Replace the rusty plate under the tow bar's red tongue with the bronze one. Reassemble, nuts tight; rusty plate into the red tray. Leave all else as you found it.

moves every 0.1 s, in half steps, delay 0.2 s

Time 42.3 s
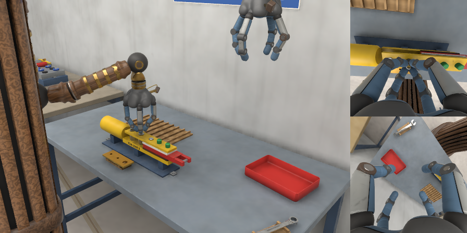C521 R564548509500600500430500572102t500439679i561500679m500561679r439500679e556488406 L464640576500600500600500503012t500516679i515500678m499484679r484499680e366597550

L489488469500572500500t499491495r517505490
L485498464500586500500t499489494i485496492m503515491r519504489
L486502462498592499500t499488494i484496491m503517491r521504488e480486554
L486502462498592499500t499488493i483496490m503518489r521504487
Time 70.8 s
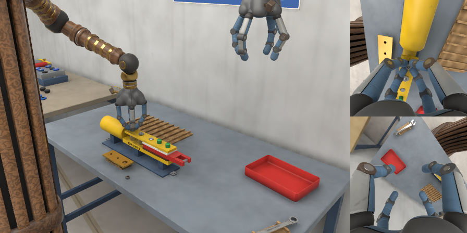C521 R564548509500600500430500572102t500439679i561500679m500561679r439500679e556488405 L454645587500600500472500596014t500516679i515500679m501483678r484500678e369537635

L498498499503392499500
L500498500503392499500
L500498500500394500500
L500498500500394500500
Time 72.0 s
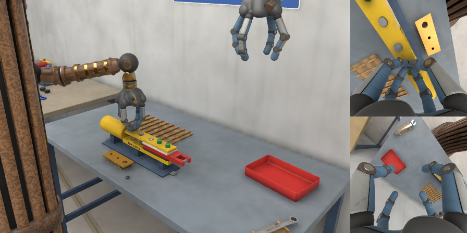C521 R564548509500600500430500572102t500439679i561500679m500561679r439500679e556488405 L454645587501600499472499404014t500516679i515500679m500483678r484501678e350588579

L497498501502392501500
L497498501502394501500
L497498501502394501500
L496498500500396500500
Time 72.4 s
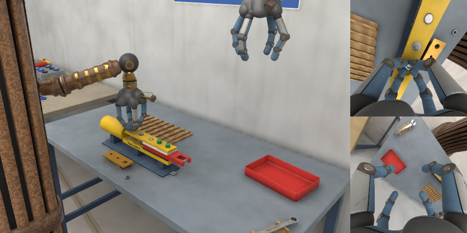C521 R564548509500600500430500572102t500439679i561500679m500561679r439500679e556488406 L454645587500600499543499410014t500516679i515500679m500483678r484501678e354594564

L496498500500398500500i482502490m499517491r517497491
L496498500502400501500e519506463
L496498500502404501500
L496498500500434500500
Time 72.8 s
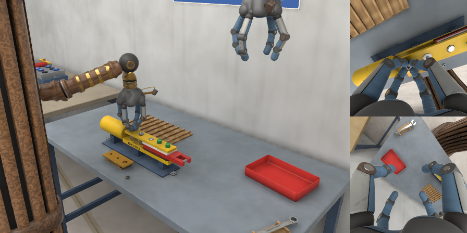C521 R564548509500600500430500572102t500439679i561500679m500561679r439500679e556488406 L454645587500600500595500469014t500516679i515500679m500483678r484501679e357596553

L497498498500474500500
hold
hold
L497498498500504500500t500491495i488501493m498511494r511499494
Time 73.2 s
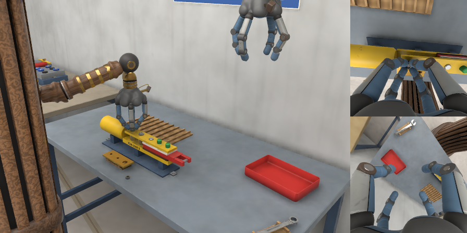C521 R564548509500600500430500572102t500439679i561500679m500561679r439500679e556488406 L454645587500600500600500508014t500516679i515500679m501483679r484500679e359597549

L497498498500506500500t500498499i497500499m500503499r503500499
L496498500500506500500t500501500i501500500m500499500r499500500e499500509
L496500500500512500500t500501500i501500500m500499500r499500500e497498515
L496500500500548500500t500501499i502500499m500498499r498499499
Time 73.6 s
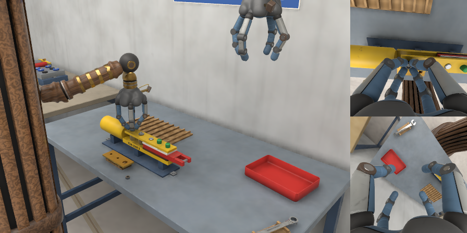C521 R564548509500600500430500572102t500439679i561500679m500561679r439500679e556488406 L454644587500600500600500505016t500517680i517500680m501482679r483501679e359597551

L497500501500584500500t500502499i502500499m500497499r497499499
L498500499498602499500t500506499i507500499m500494500r494499499e489492536
L497500501498606499500t500505500m500496501r494499500
L497498501499606497500r496500501
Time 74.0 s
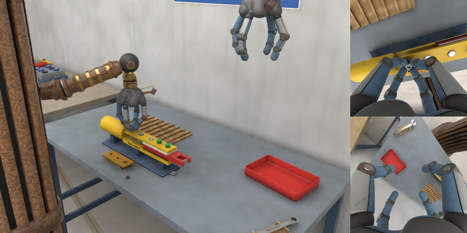C521 R564548509500600500430500572102t500439679i561500679m500561679r439500679e556488406 L454645587499600500588501452022t500520679i520500679m501479678r480500678e356595557

L496498500499606497500i501500500r499500500
L496498500500606500500r501500500
L497500501500606500500m499501500
L498500499498608499500
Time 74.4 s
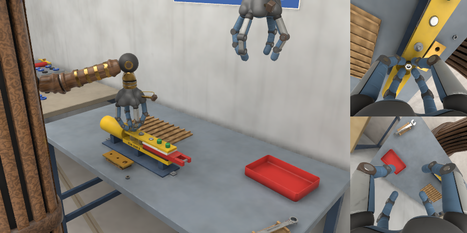C521 R564548509500600500430500572102t500439679i561500679m500561679r439500679e556488406 L454645587500600500534500406028t500524679i524500679m501476679r476500679e352591570

L497498501498608499500
L497498501498606499500
L496500500497604501500
L496500500497596501500
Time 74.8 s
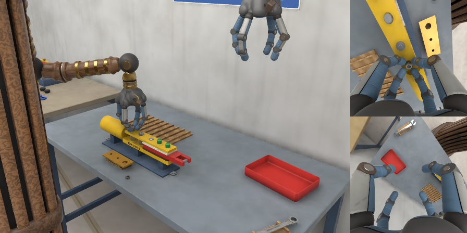C521 R564548509500600500430500572102t500439679i561500679m500561679r439500679e556488405 L454645587500600501445501417027t500524679i523500678m500477679r477500679e350577597

L497498501498586499500
L497498501498586499500e514458549
L496498500498596499500
L496500500498604499500
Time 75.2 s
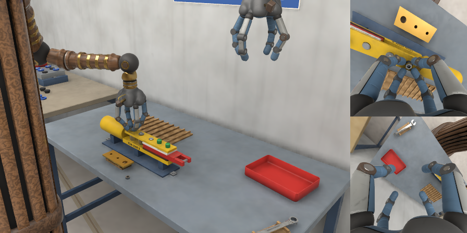C521 R564548509500600500430500572102t500439679i561500679m500561679r439500679e556488405 L454645587500600501406500465027t500524679i523500678m500477679r477500679e352568610

L497500501500606500500
L497498501499606502500
L498498499499606502500
L498498499498606499500
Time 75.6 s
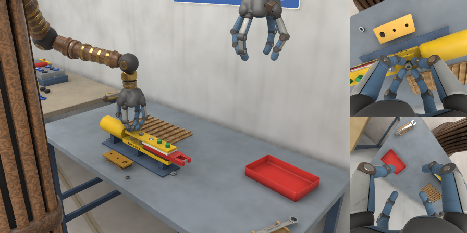C521 R564548509500600500430500572102t500439679i561500679m500561679r439500679e556488405 L454645587500600501409500542027t500524679i523500678m500477679r477500679e358554623

L497498501498606499500
L496498500500606500500
L496498500499606502500
L497498501499606502500
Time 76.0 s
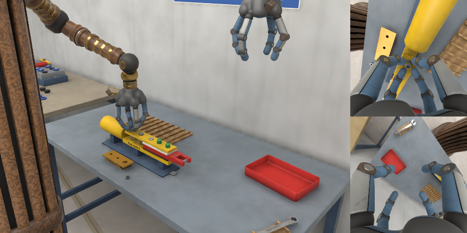C521 R564548509500600500430500572102t500439679i561500679m500561679r439500679e556488405 L454645587500600501480499598027t500524679i523500678m500477679r477500679e372533636

L497498501498606499500
L498498499498606499500
L498498499500608500500
L496498500500608500500
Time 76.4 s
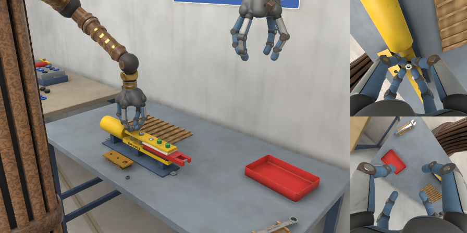C521 R564548509500600500430500572102t500439679i561500679m500561679r439500679e556488405 L454645587500600500549500587027t500524679i523500678m500477679r477500679e382521640

L496498500499606502500
L497498501499606502500
L497498501500606500500e579434484
L497498501498604499500
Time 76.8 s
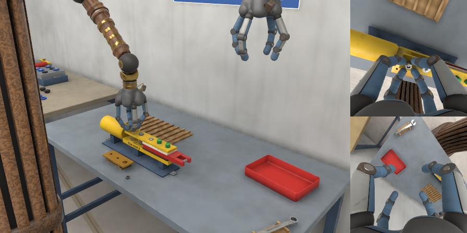C521 R564548509500600500430500572102t500439679i561500679m500561679r439500679e556488405 L454645587500600501598500522027t500524679i523500678m500477679r477500679e398505641

L497498501498598499500e567448477
L497498501500586500500e541472484
L496500500500552500500e513494494
L496500500499518502500
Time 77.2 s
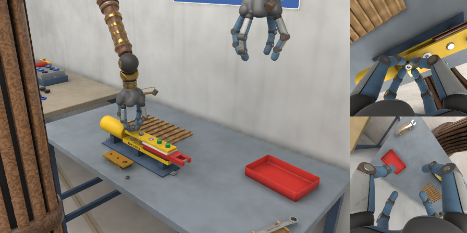C521 R564548509500600500430500572102t500439679i561500679m500561679r439500679e556488405 L454644587501600500585500447027t500524679i523500678m500477679r477500679e413492637

hold
hold
L497500498501496498500t500497500i498500500m500503500r502500500
L497502498501494498500t500495500i496500500m500506500r504500500
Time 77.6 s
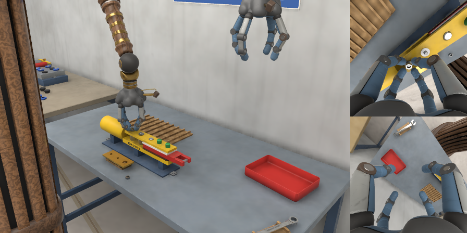C521 R564548509500600500430500572102t500439679i561500679m500561679r439500679e556488405 L454645587500600500576500434027t500524679i523500678m500477679r477500679e415491636

L497502498500494500500t500495500r505500500
L497500501500488500500t500495500i496500500m500506499r505500500
L497498501500452500500t500495500i496500500m500501499r505500500
L496498500500412500500t500495500i496500500r505500500
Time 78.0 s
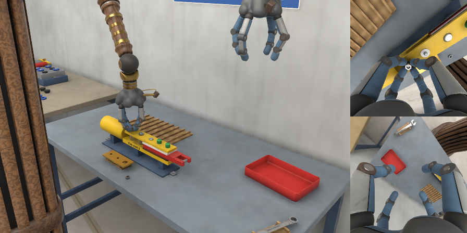C521 R564548509500600500430500572102t500439679i561500679m500561679r439500679e556488405 L454645587500600500578500438018t500519679i520500679m500481680r481500679e415492636

L496500500500396500500t500499499i498500500r500501499
L497500501501394498500t500496497i493499496m500509496r507501496
L497500501501392498500t500491494i486499492m500515493r513501492
L496500500501392498500t500487493i482499489m500519490r518500490
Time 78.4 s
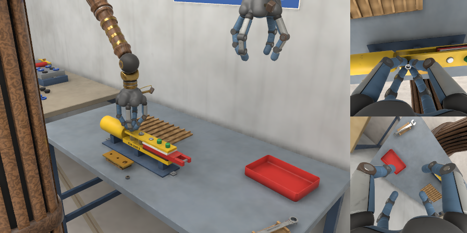C521 R564548509500600500430500572102t500439679i561500679m500561679r439500679e556488405 L454645587500600500600500509015t500516679i518501679m500482679r483500679e399504641

L497498498500394500500
L497498498500394500500i483498490
L497498498501394498500r516498491
L497498498501394498500
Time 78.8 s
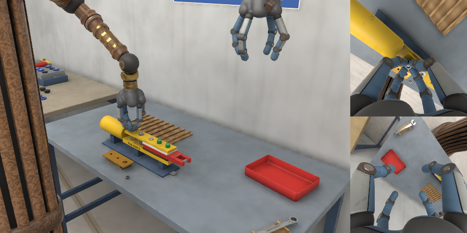C521 R564548509500600500430500572102t500439679i561500679m500561679r439500679e556488405 L454645587499600500568501573012t500515678i517501678m501484678r484501678e387516641

L497498498500394500500
L497498498500394500500
L497498498500394500500
L498498496500394500500
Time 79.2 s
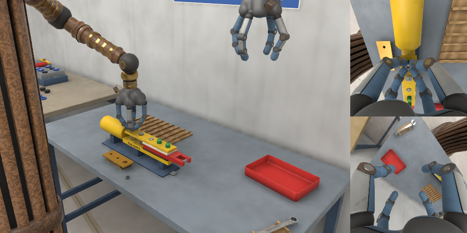C521 R564548509500600500430500572102t500439679i561500679m500561679r439500679e556488405 L454645587500600500493500600012t500515678i517501678m501483679r484500678e372533636

L498498496502394501500
L498498496502394501500
L498498496501392498500
L499498497501392498500
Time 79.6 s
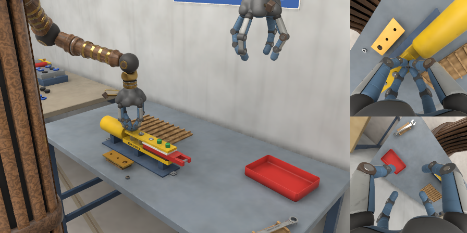C521 R564548509500600500430500572102t500439679i561500679m500561679r439500679e556488405 L454645587499600500422500562012t500515678i517501678m501483679r484500678e360550626

L499498497500394500500
L499498497500394500500
L499498497502394501500i482498489m498518490r516497491
L499498497502394501500
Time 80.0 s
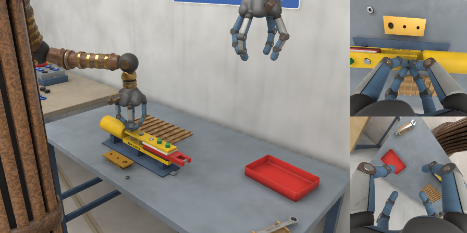C521 R564548509500600500430500572102t500439679i561500679m500561679r439500679e556488405 L454645587500600499401500484012t500515678i517501678m501483679r484500678e352567610

L499498497503394499500
L499498497503394499500
L500498500500394500500
L500498500500394500500
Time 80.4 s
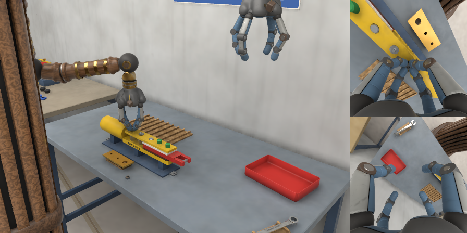C521 R564548509500600500430500572102t500439679i561500679m500561679r439500679e556488405 L454645587500600499453500412012t500515678i517500678m500483679r484500678e350585584

L498498499503394499500
L498498499503394499500
L498500499502394501500
L497500501502394501500
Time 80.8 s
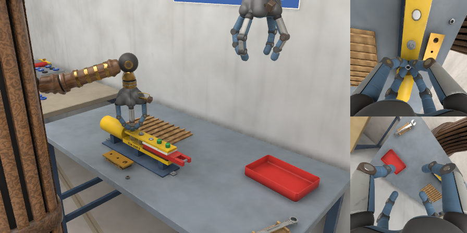C521 R564548509500600500430500572102t500439679i561500679m500561679r439500679e556488405 L454644587501600499523499403012t500514678i517500678m500483679r484500678e352592568

L497500501502396501500
L497498501500398500500
L496498500500400500500
L496498500502404501500e521508468
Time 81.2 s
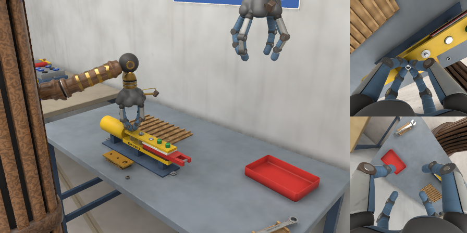C521 R564548509500600500430500572102t500439679i561500679m500561679r439500679e556488406 L454644587500600500591500459012t500514678i517500678m500483679r484500679e357596553

L497500498502432501500t501490494m499518490r516496491
L496500500500472500500
hold
hold
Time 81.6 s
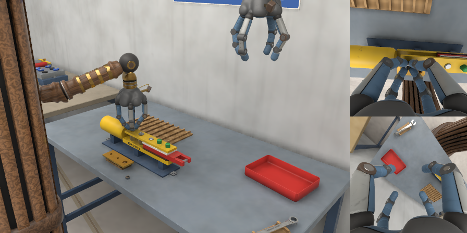C521 R564548509500600500430500572102t500439679i561500679m500561679r439500679e556488406 L454645587500600500600500508012t500514678i517500678m500483679r484500679e359597549

L497496498
L497490498e504500505
L493478500500506500500e500498514
L487470501500514500500t501492495i485500491m499516491r514496492e494496525
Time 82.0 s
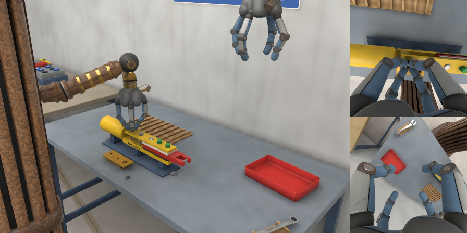C521 R564548509500600500430500572102t500439679i561500679m500561679r439500679e556488406 L454644587500600500600500509012t500514678i517500678m500483679r484500679e359597549

L470472507500532500500t501494497i488500493m499513493r511496494e469488544
L450478511500552500500t501494497e443480559
L433490516498570499500t501493496i486499492m499516491r513496493e420470572
L424500518498582499500t501490494i483499490m499519489r515496491e405456581
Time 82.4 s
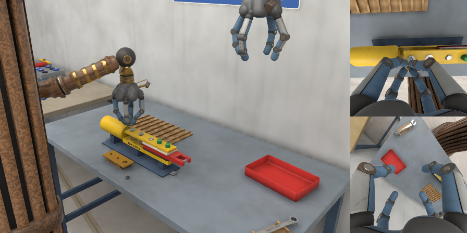C521 R564548509500600500430500572102t500439679i561500679m500561679r439500679e556488406 L450638588500600501600500490012t500514678i517500678m500483679r484499679e355595556

L422502518498586499500t501490494r516496490e404444583
L422504518497584501500t501490495i482499490
L423504517499584502500t501491495
L422504518498586499500
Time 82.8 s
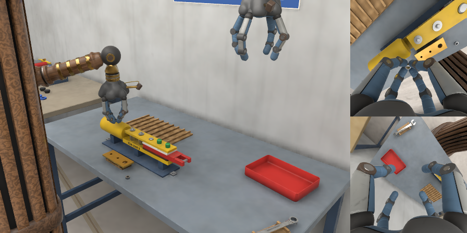C521 R564548509500600500430500572102t500439679i561500679m500561679r439500679e556488406 L434638592500600501576500435012t500514678i517500678m501483679r484499678e334586574

L420506517498588499500
L419508519497588501500
L424520518497584501500
L430538517497574501500
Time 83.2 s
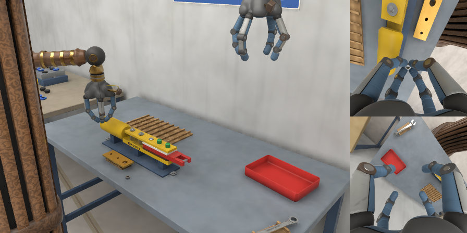C521 R564548509500600500430500572102t500439679i561500679m500561679r439500679e556488405 L415639596500600501511501401012t500514678i517500678m501483679r484499678e310561595

L439558513498564499500
L447574511500556500500t501491495i482498489m497519489r515496491
L453582510500552500500
L456582510498550499500
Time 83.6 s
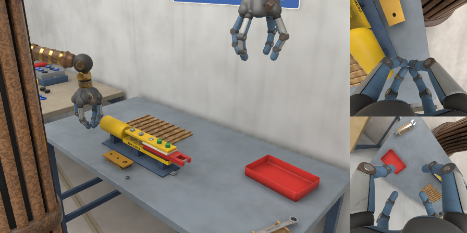C521 R563548509500600500430500572102t500439679i561500679m500561679r439500679e556488406 L401652600500600500460500408012t500514678i517500678m501483679r484499678e303546604

L461572508500540500500
L471558505500528500500
L483542501500516500500
L493530500500506500500
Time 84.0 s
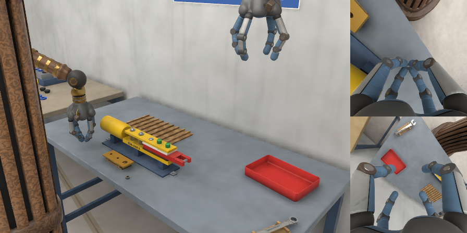C521 R564548509500600500430500572102t500439679i561500679m500561679r439500679e556488406 L393669601500600500434500425012t500514678i517499678m500483679r484499678e305543608

L497522498
L499514497t501495498i487499493m498515492r511496495
Lt501495498
L498502499t501495497r511496494
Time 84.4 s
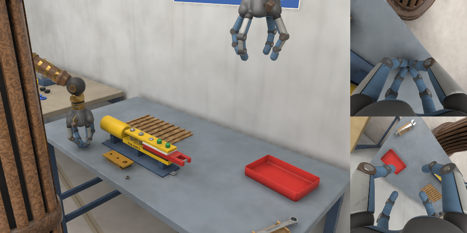C521 R564548509500600500430500572102t500439679i561500679m500561679r439500679e556488406 L393674602500600500432500427012t500514678i517499678m500483679r484499679e307545608

L498500499t501495497m499516491
Lt501495497m499515492
Lt501495497i488499493m499516491
Lt500498499i494500497m499508496r505498497
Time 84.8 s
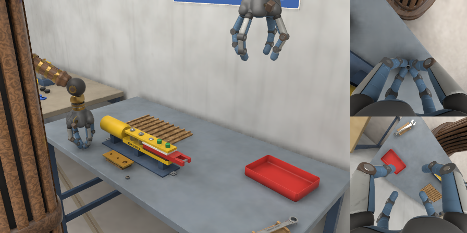C521 R564548509500600500430500572102t500439679i561500679m500561679r439500679e556488406 L393674602500600500432500427013t500515678i517499678m499483679r483499679e307545608

L498498499t500501500i500499500m500499500r500500501
L498494499i501500500r499500500
L498490499t500501500i502500500m500498500r499500500
L501476498500502500500t500502500m500498500r498499499
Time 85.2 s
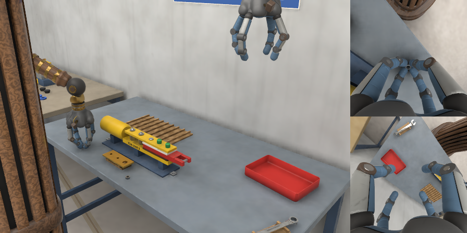C521 R564548509500600500430500572102t500439679i561500679m500561679r439500679e556488406 L393674602500600500432500427016t500516679i518499678m499481680r482499680e307545608

L508458495500506500500t500503500i503500500m500497500r497499500
L522442488500518500500t500510500i509500500m500492499r491500499
L536432481500532500500t500515500i515500500m500488499r487501500e533462552
L551426476500542500500t500518500i518500501m500484500r483501500e551458564
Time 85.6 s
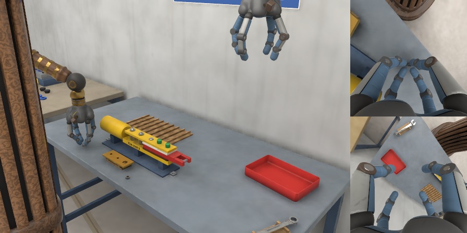C521 R563548509500600500430500572102t500439679i561500679m500561679r439500679e556488406 L394667601500600500429500430020t500519679i520500678m499479679r480499679e306542609

L561424472500548500500t500518500i520500501m500482500r482501500e565458568
L564422467500552500500t500518500i520500500m500481500r481501500
L564422467500554500500t500518500i519500500m500481500r481500500
L567432467500556500500t500518500i519500500m500481500r481500500
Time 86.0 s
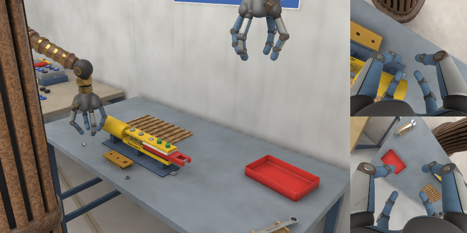C521 R564548509500600500430500572102t500439679i561500679m500561679r439500679e556488406 L406651596500600500410500457060t500540679i541500679m500461679r461500679e316533622

L572446463499560502500t500513500m500486500r485500500
L581464459499566502500i507500500r491500500
L589482458498572499500
L593494455498576499500
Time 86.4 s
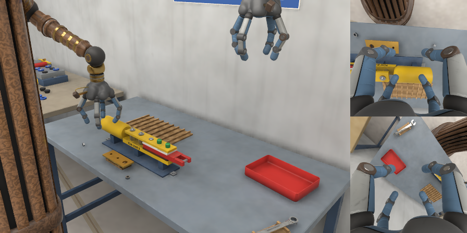C521 R563548509500600500430500572102t500439679i561500679m500561679r439500679e556488406 L422637588499600500400499501101t500561679i561500679m500440679r440500679e337525635

L594496454500576500500e657476518
L592496453500576500500e655472507
L591496454498576499500e649470494
L591496454498576499500
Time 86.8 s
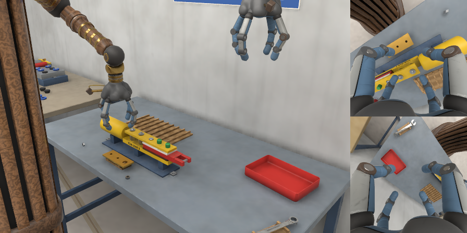C521 R564548509500600500430500572102t500439679i561500679m500561679r439500679e556488405 L446635576499600500422499563104t500562679i562500679m500438679r438500679e379519641

L593494455499576497500
L588496456499574497500
L584498459498570499500
L566502468500556500500e589476465
